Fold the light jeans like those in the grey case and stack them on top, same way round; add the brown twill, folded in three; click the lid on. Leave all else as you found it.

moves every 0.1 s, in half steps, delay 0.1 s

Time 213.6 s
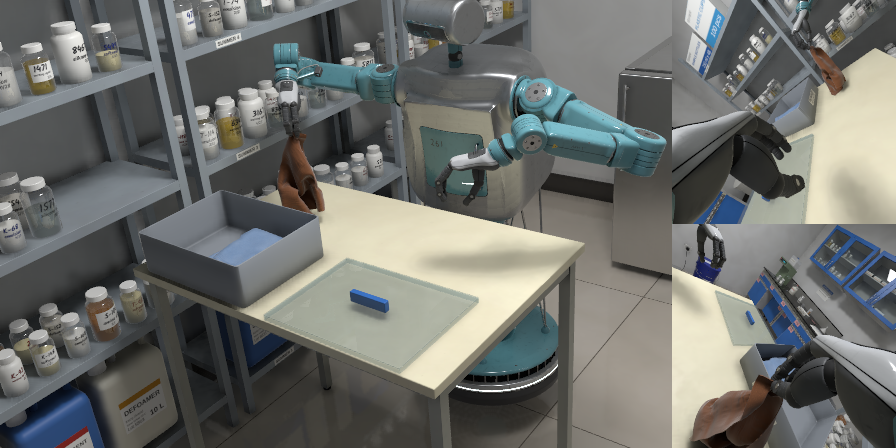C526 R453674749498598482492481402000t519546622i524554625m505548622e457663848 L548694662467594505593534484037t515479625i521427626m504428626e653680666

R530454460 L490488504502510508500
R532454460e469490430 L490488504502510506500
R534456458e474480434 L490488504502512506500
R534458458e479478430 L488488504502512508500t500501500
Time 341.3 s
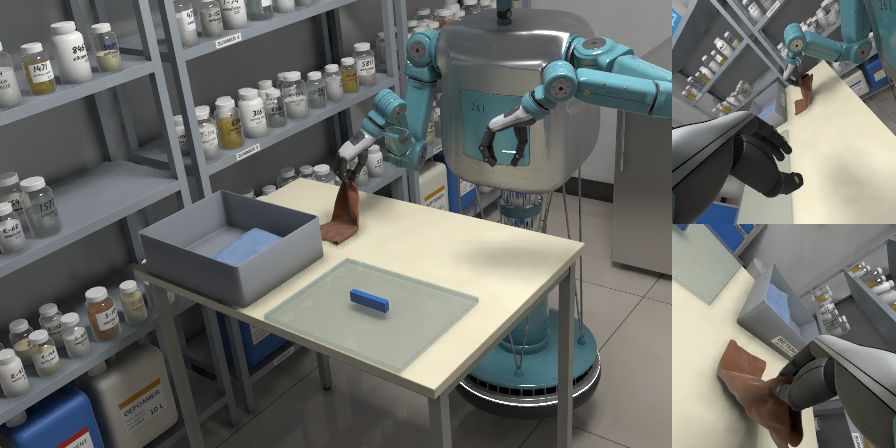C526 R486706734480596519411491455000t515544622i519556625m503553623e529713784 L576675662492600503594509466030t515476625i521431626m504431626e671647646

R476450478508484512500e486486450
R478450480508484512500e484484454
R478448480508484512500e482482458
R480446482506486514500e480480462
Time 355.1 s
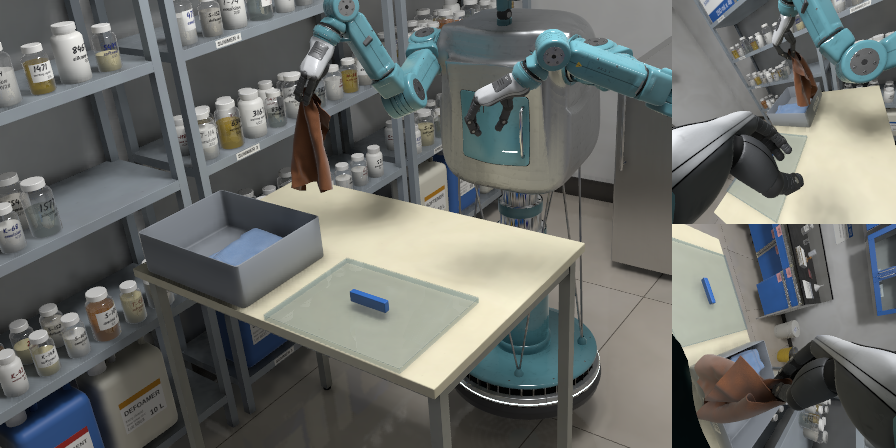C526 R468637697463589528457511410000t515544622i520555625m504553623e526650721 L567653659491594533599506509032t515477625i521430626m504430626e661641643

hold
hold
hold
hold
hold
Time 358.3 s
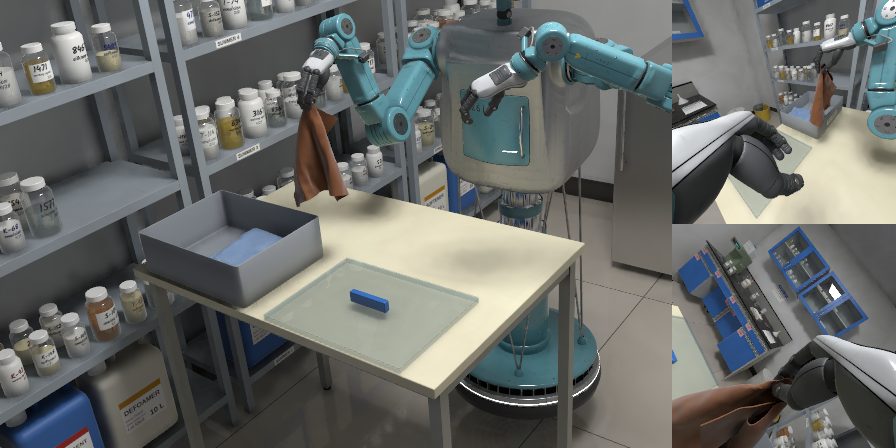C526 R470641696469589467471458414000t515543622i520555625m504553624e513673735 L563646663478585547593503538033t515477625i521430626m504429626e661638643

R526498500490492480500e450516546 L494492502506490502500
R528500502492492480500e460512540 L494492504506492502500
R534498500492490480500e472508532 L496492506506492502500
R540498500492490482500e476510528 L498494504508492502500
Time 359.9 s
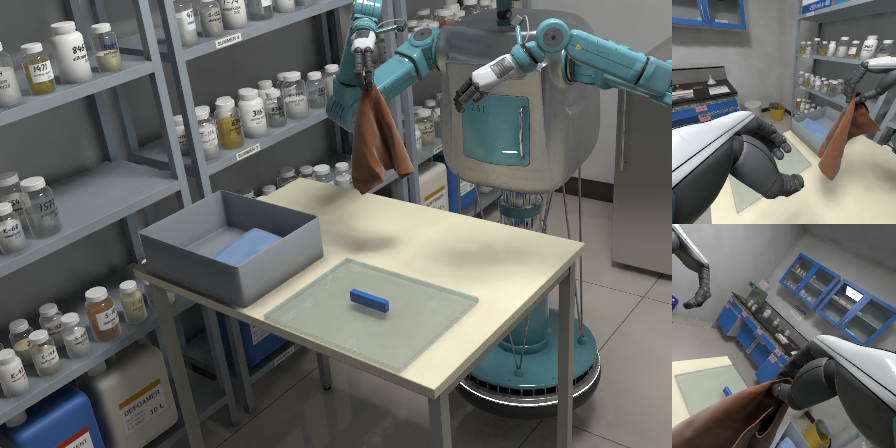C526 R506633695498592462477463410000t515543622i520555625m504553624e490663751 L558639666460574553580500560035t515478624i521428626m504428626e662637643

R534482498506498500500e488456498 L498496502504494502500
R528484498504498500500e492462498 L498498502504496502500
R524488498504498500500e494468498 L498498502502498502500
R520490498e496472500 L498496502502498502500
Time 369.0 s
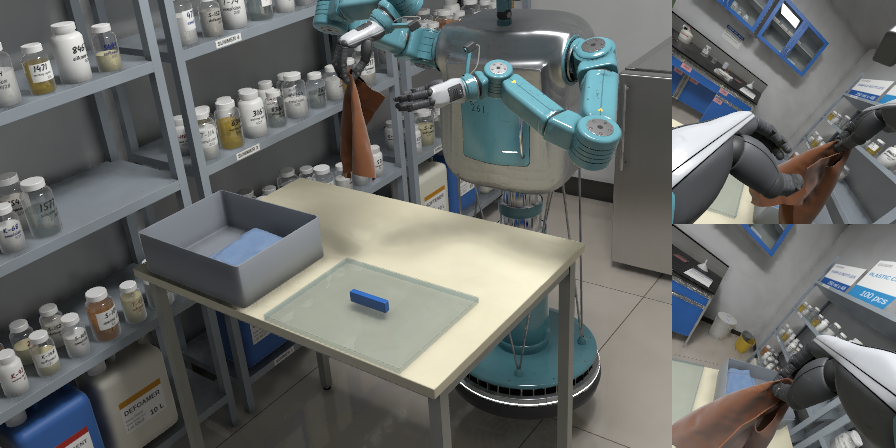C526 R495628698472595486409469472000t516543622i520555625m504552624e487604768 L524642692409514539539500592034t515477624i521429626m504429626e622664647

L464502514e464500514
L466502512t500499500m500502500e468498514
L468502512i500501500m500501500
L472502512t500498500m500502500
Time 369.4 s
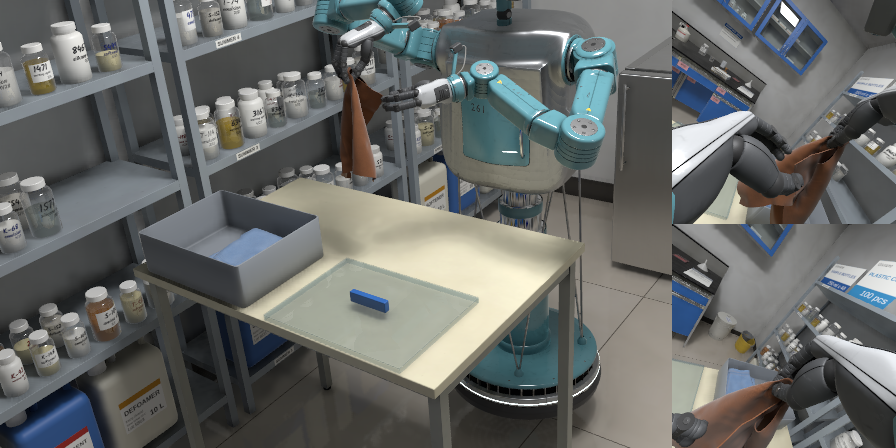C526 R495628698472595486409469472000t516543622i520555625m504552624e487604768 L516642695409514539539500592031t515477624i521431626m504430626e614664650

L476502510t500499500
L482500508t500499500
L486500506t500499500
L490500504
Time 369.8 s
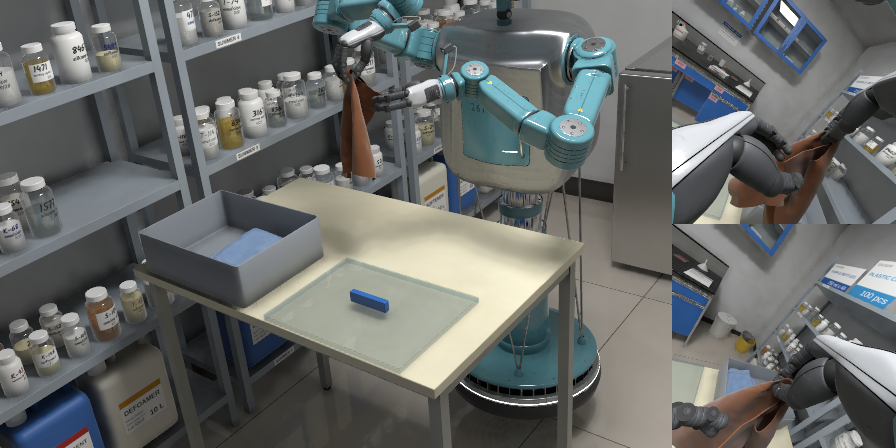C526 R495629698472595486409469472000t516543622i520555625m504552624e487604768 L512642697409514539539500592029t515476625i521431626m504432626e609664652

hold
hold
L500500500t500497500i500503500m500503500
Lt500495499i500504499m500502499
Lt500498500i500503500m500502500
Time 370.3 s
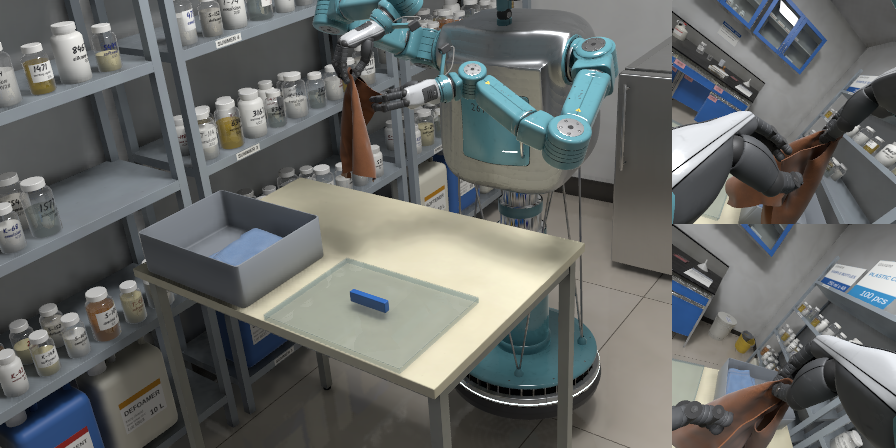C526 R495629698472595486409469472000t516543622i520555625m504552624e487604768 L511642697409514539539500592027t515474625i521432626m504432626e608664653

Lt500496499i500504499m500502499
Lt500492498i500506498m500503499
Lt500497500i500503500m500503500
Lt500495499i500503500m500502500
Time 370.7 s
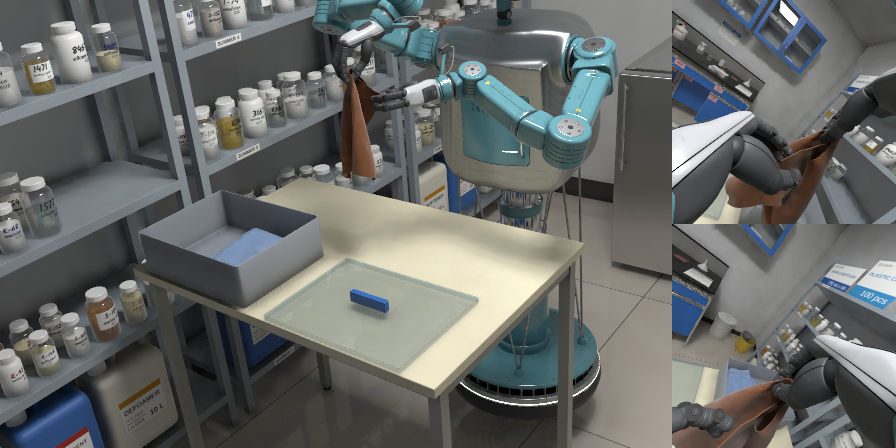C526 R495629698472595486409469472000t516543622i520555625m504552624e487604768 L511642697409514539539500592018t516469624i521437625m504435625e608664653

Lt499503501i500498501m500500501
Lt500499500i500501500m500501500
Lt501493498i500505498m500503499
Lt500501500i500499500m500501500
Lt500496499i500503499m500502499
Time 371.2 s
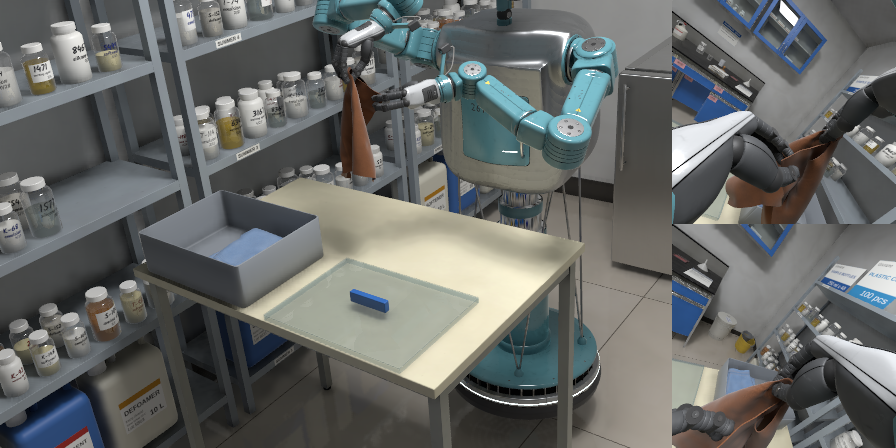C526 R495629698472595486409469472000t516543622i520555625m504552624e487604768 L511642697409514539539500592010t516464623i521440624m504438625e608664653

Lt499504502i500498502m500501501
Lt500499500i500501500m500501500
Lt501493498i500504499m500503499
Lt500502500i500499500m500500501
Lt499502502i500500501m500502501
Lt499502502i500501501m500503501
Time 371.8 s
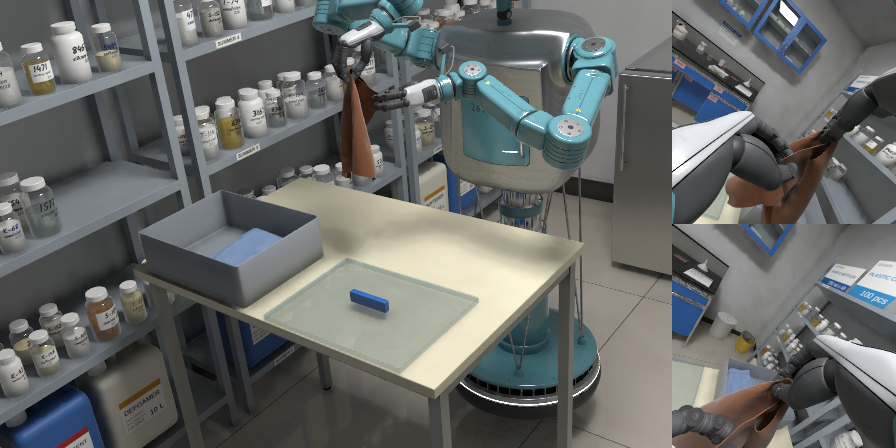C526 R495629698472595486409469472000t516543622i520555625m504552624e487604768 L511642697409514539539500592005t516462622i521443624m504441624e608664653

Lt500498501i500504501m500506500
Lt500495500i500505500m500506500
Lt500495500i500506500m500506500
Lt500495500i500506500
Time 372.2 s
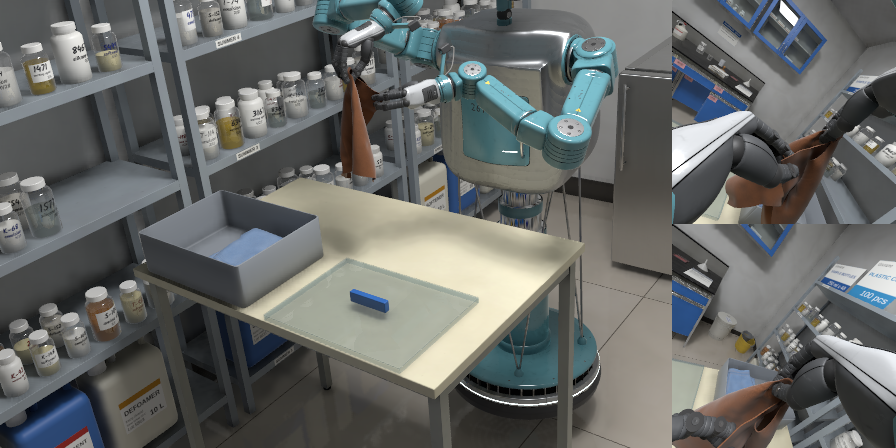C526 R495629698472595486409469472000t516543622i520555625m504553624e487604768 L511642697409514539539500592002t515462625i521445626m504446626e608664653

Lt500495500i500506499m500506499
Lt500493499i500507498m500506499
Lt500494499i500504499m500502499
Lt501484494i499511496m500505497
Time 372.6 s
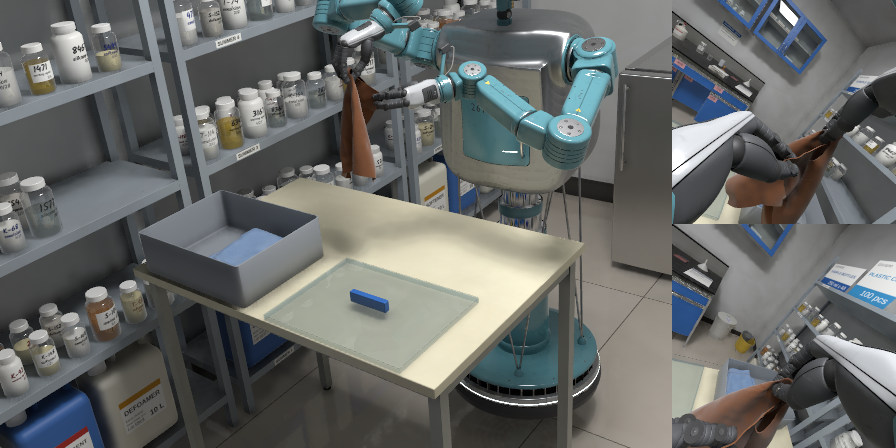C526 R495629698472595486409469472000t516543622i520555625m504552624e487604768 L511642697409514539539500592000t515462626i521448626m504450626e608664653

Lt502473488i498518492m501508495
Lt504466483i497523489m501511494
hold
hold
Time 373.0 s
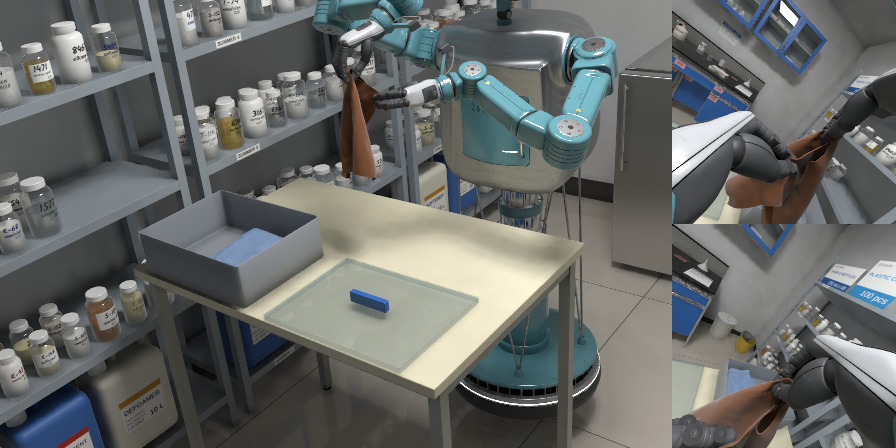C526 R495629698472595486409469472000t516543622i520555625m504552624e487604768 L511642697409514539539500592000t515460625i521449626m504453624e608664653

hold
hold
hold
hold
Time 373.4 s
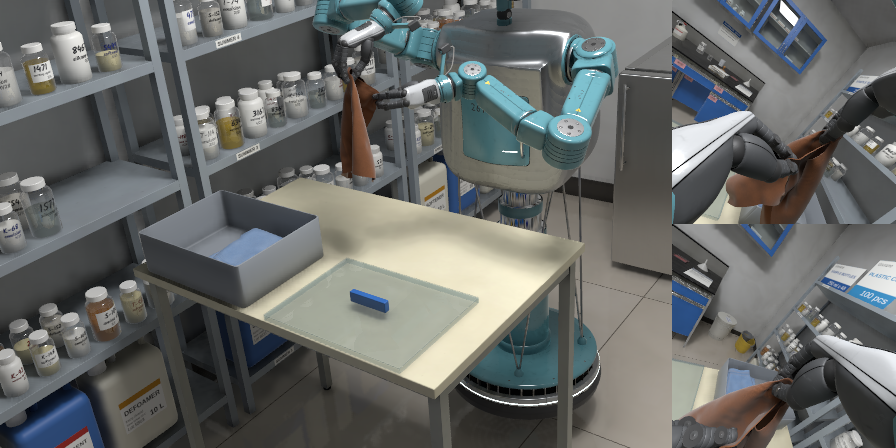C526 R495629698472595486409469472000t516543622i520555625m504552624e487604768 L511642697409514539539500592000t516459625i521449626m504454624e608664653

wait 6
Rt502518492i500486494m501496498
Rt501504498i501496498m501502500
Rt500492501i501505500m500508501
Rt499489502i500506500m500509501
Rt499488502i500507500
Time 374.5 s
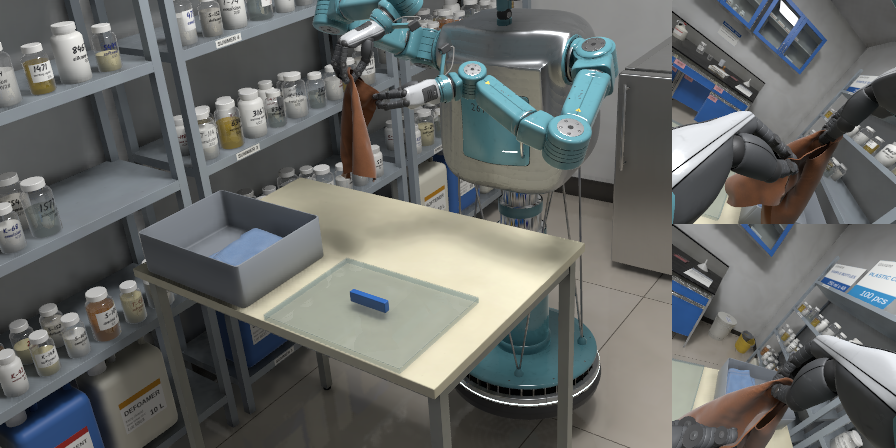C526 R495629698472595486409469472005t516538623i521558625m504559624e487604768 L511642697409514539539500592000t516459625i521449626m504454624e608664653

Rt499493501i500504500m500503501
Rt500498500i500501500
Rt500498500i500502500m500502500
Rt500497500i500503500m500503500
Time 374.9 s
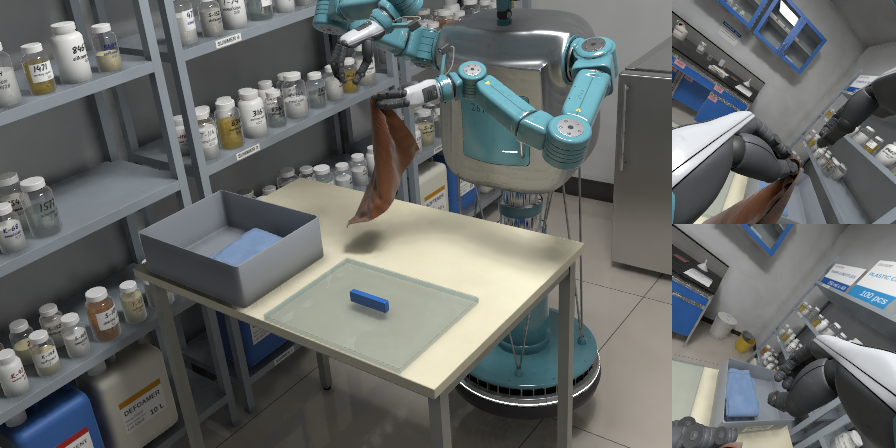C526 R495628698472595486409469472015t515532624i521562625m504562625e487604768 L511642697409514539539500592000t516459625i521449626m504454624e608664653

Rm500503500
hold
Rt500498500i500502500m500502500
Rt500495500i500504500m500504500
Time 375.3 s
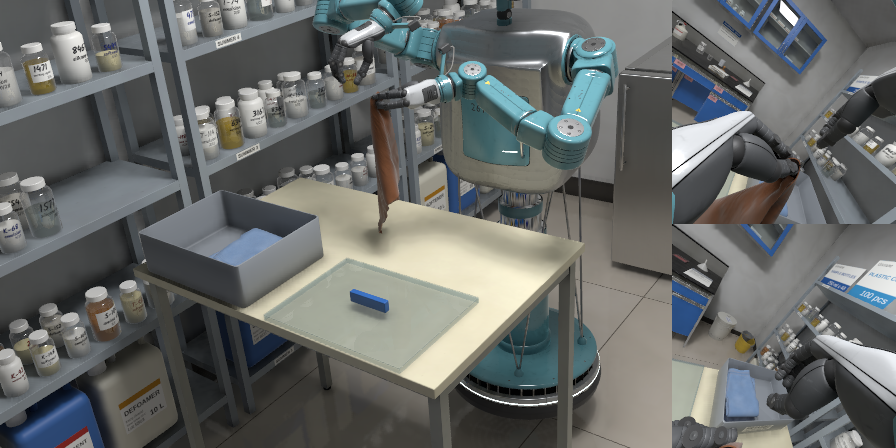C526 R495628698472595486409469472021t515529624i521565625m504565625e487604768 L511642697409514539539500592000t516459625i521449626m504454624e608664653

Rm500504500
hold
hold
R498498500e504490506
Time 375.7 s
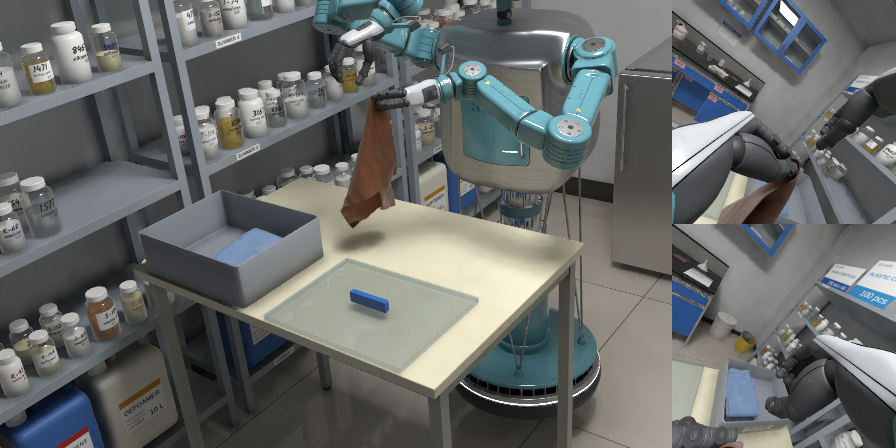C526 R495628698472595486409469472029t515524624i521569625m504569625e487604768 L511642697409514539539500592000t516459625i521449626m504454624e608664653

R498496502500498500500e504486512
R494494504500496500500e502486518
R492492504500492502500i500501500m500501500e498490522
R488490506500490502500e496492528
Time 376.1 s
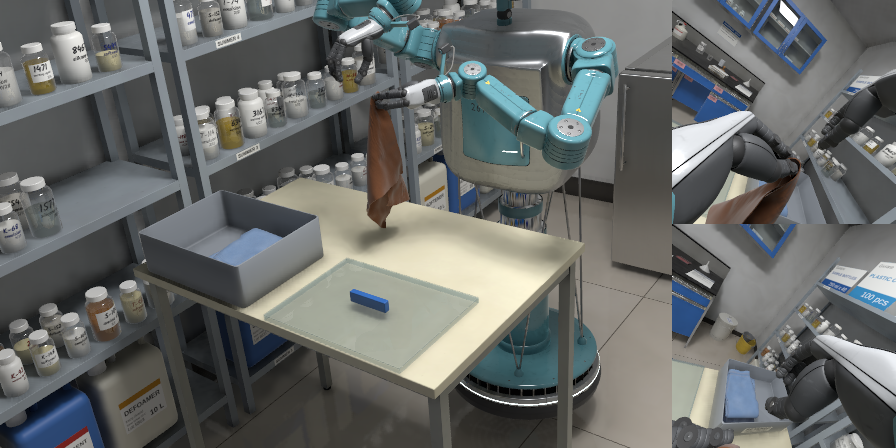C526 R494628698472595485410469470030t515524624i521569625m504569625e488602770 L511642697409514539539500592000t516459625i521449626m504454624e608664653

R484486508498488502500e494494534
R482484508498484502500e494492542
R478484510500482502500t500499500e494492550
R478486512500480502500e492500550
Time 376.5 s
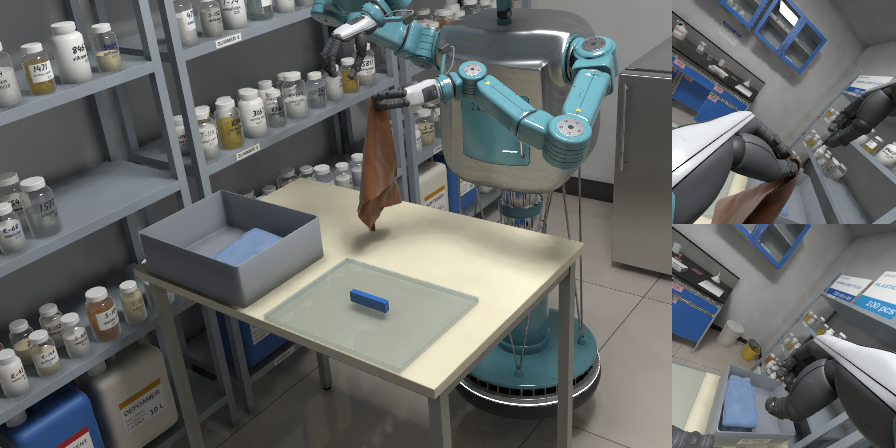C526 R490624700472594481414467460031t515524624i521570625m504570625e486600780 L511642697409514539539500592000t516459625i521449626m504454624e608664653

R478486514498480502500
R478490514498478502500
R480494516498478500500 L500498500500500498500
R480500516498478500500 L502498500498502496500
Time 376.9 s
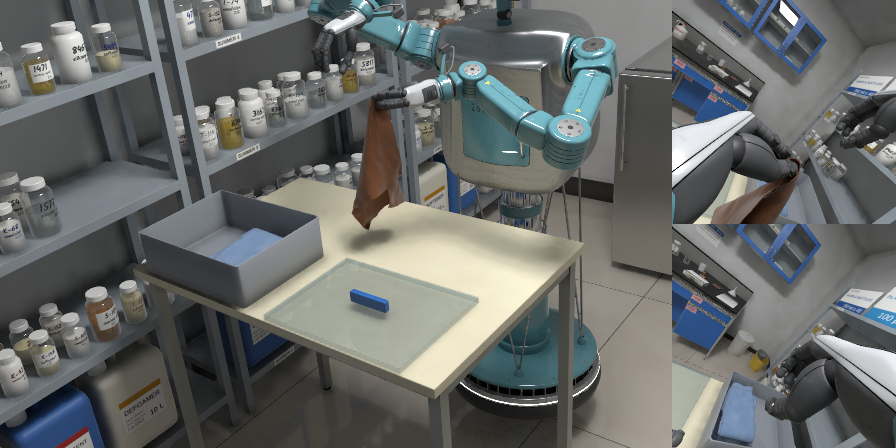C526 R486622702474594477421466449031t515523624i521570625m504570625e484602787 L511642697409514539539500592000t516459625i521449626m504454624e608664653

R480504518500478502500 L506496498496504494500
R480508518500478502500 L508496498496508492500
R482510518498478500500 L508494496494510490500e514468484
R482512520498478500500 L510492496492510488500
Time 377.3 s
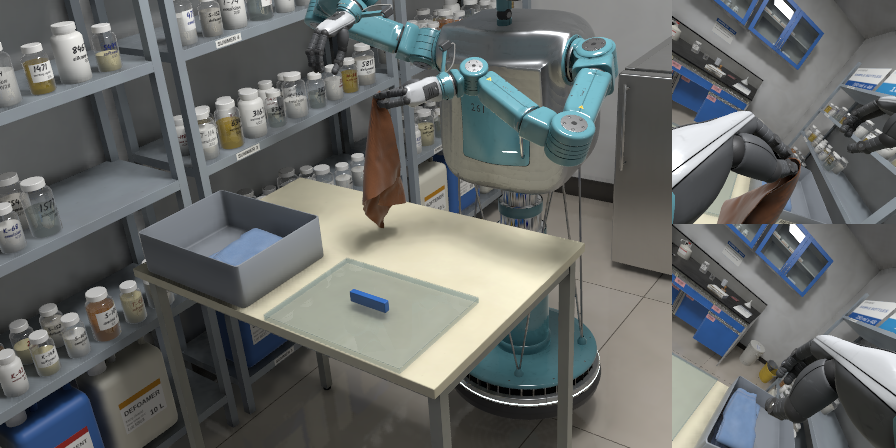C526 R482623705478593473431465437031t515523624i521570625m504570625e481608797 L512642697412520542543500590000t516459625i521449626m504454624e609662651

R480514520500478500500 L512490496492512484500
R480516520500478500500 L514488496490516482500
R482518518498478500500 L516488494488518482500
R484520518498478500500 L518488494484520482500
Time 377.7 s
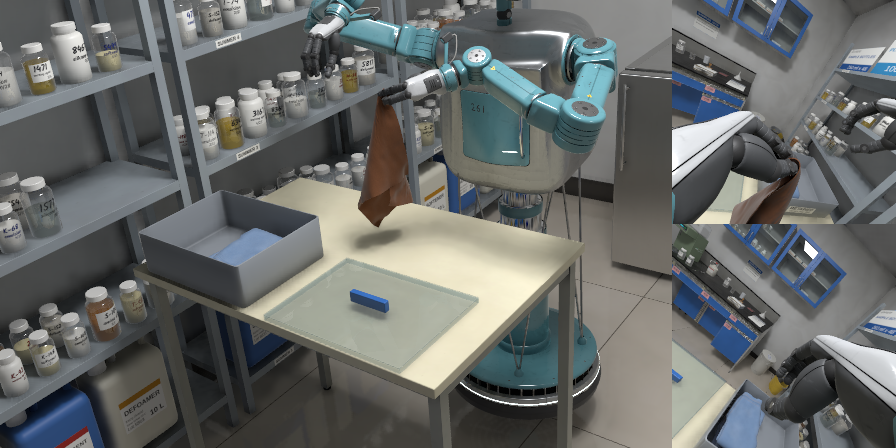C526 R478626709482593469442464427031t515523624i521570625m504570625e479616806 L515640697419533549552501585000t516459625i521449626m504454624e613654647

R484520518500478500500 L518486494482522480500
R486520516500478502500 L518484496482526480500
R486522516498478500500 L520484496480526480500t503468485e526444490
R490524514498478500500 L520488498478528482500e522448494
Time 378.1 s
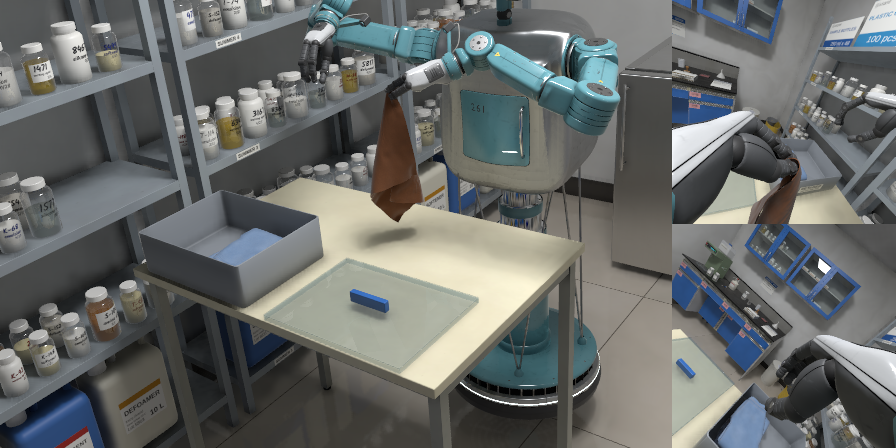C526 R475631713487593465455463419031t515523624i521570625m504570625e479623814 L519638696434550556566502575000t515459625i522449626m504454624e619643644

R490522512498478500500 L516490500478528484500e514456498
R494522510500478500500 L514492500478530486500
R496522508500478500500 L514492500476530486500
R498524506500478500500 L516492502476530488500
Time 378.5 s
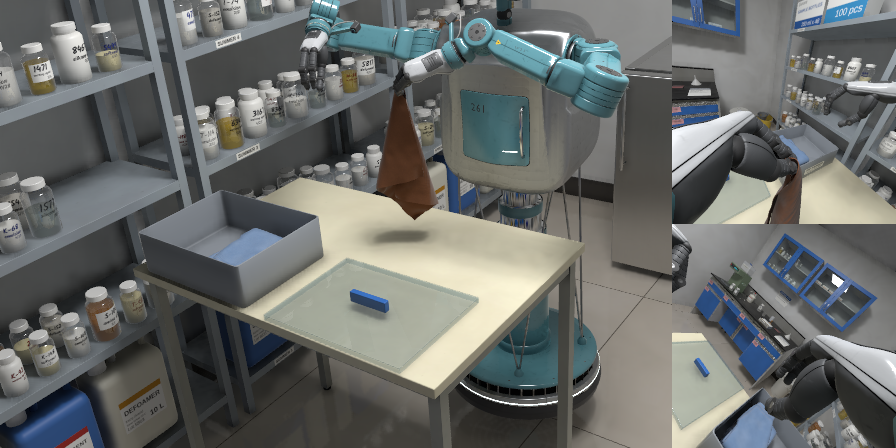C526 R473635715493593463469463413031t515523624i521570625m504570625e480628820 L523636696453566559580505559000t515459625i522449626m504454624e622634643

R500522504498478500500 L516494504476530492500
R502524504498478500500 L514494504476532494500
R502524504500478500500 L514494504474532494500
R502526504500478500500 L514494504474532496500
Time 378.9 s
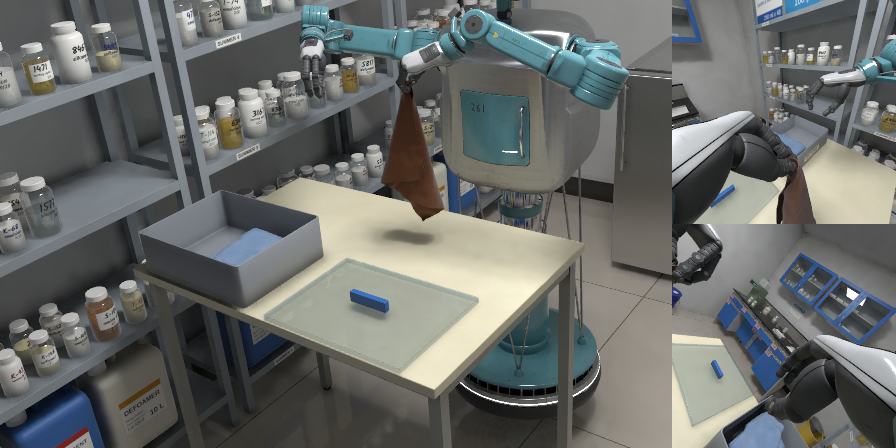C526 R474641716499592462485462409031t515523624i521570625m504570625e481632824 L528635697472580553593509536000t515458625i522449626m504454624e621629644

R504526504500478498500 L514496504476532498500
R504528504498478498500 L514496504476532498500
R504528504498478500500 L514496506476532500500
R504530506500478500500 L514496508476534502500
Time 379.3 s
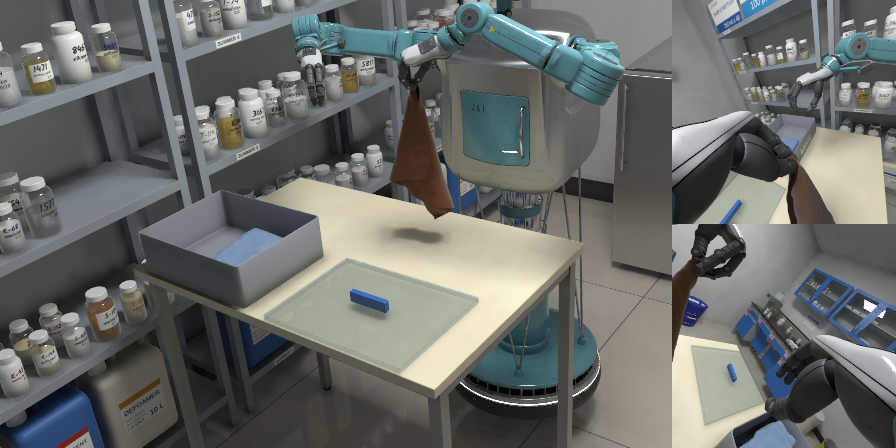C526 R475646717506592461498461408031t515523624i521570625m504570625e481634825 L531635697483588545598511515000t515458625i522449626m504454624e620628645

R506530506500476500500 L516496506478534504500
R506532504500476498500 L516496506478534506500
R506532504500478498500 L514498506480534506500
R506534504500478498500 L512498506480534508500
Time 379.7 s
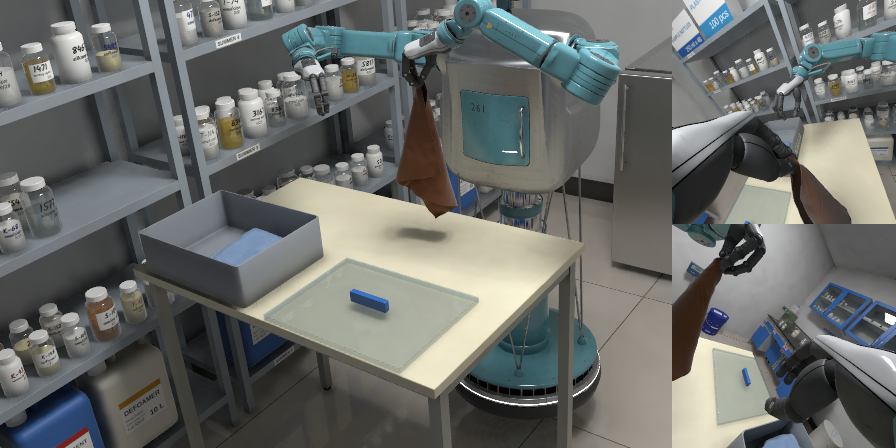C526 R476653718513592463515461409031t515523624i521570625m504570625e480636825 L535634698490594532598515485000t514458625i522449626m504453624e617627646

R508534504498478500500t500501500 L514498506482536508500
R510534502498478500500t501503500i500499500m500499500 L514498508484536510500e496498502
R510536502500478498500t500501500i500500501 L512498508484534510500e494502502
R510538504500478498500 L510498506486530510500e492506502
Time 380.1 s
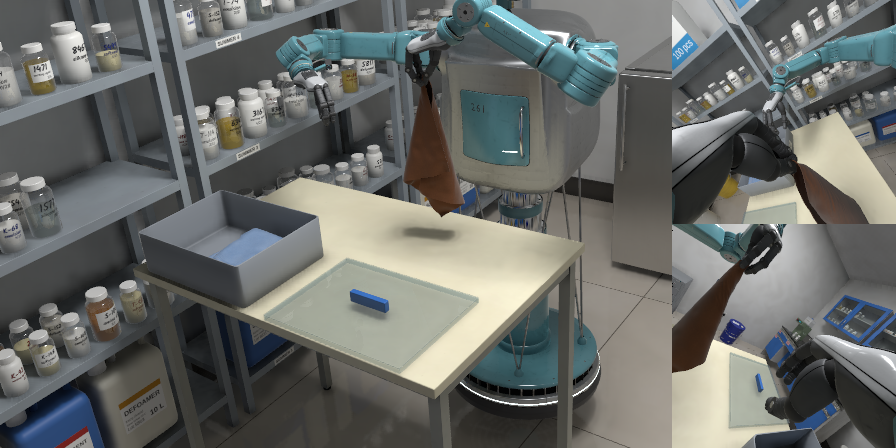C526 R479661719520591465529460413029t515525624i521569625m504569625e480638823 L537634700491597522589518459000t514457624i522449626m504453624e616628646

R510538502500478498500t500499500e492500484 L510500506488528510500
R512536502500478500500m500501500 L508500506490526510500
R512534502500480500500m500501500 L508498506492524508500
R512534502502482498500 L506500504494520506500
